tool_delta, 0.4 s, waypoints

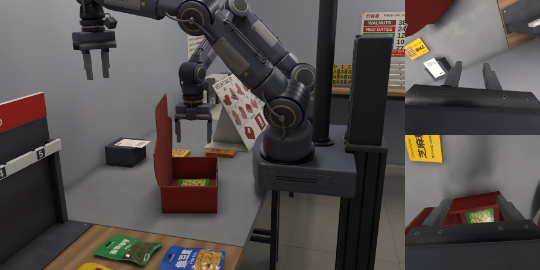R -39 415 1306, -1 100 0, 99 1 -15, 93. L -304 169 1163, 0 100 0, -74 0 -67, 40. Base. Camera 545, -1 29 96, 100 2 0

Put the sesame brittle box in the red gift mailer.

R621413546500501514500 L500500500500500500500 B500500500
